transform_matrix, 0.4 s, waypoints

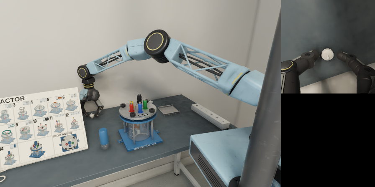R 729 623 29, 2 5 -100, 26 96 5, 39, tips 0 -32 176, 30 125 157, 0 30 178, -30 125 157. Base. Camera -278 473 535, 92 -15 -37, -18 -98 -4
matrix: -0.966 0.258 0.015 0.729 0.259 0.965 0.051 0.623 -0.002 0.053 -0.999 0.029; gripper: 0.039; thumb: 0.000 -0.032 0.176; index: 0.030 0.125 0.157; middle: 0.000 0.030 0.178; ring: -0.030 0.125 0.157
base: 0.000 0.000 0.000

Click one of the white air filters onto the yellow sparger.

gripper: 0.026; thumb: 0.000 -0.024 0.176; index: 0.030 0.124 0.157; middle: 0.000 0.024 0.178
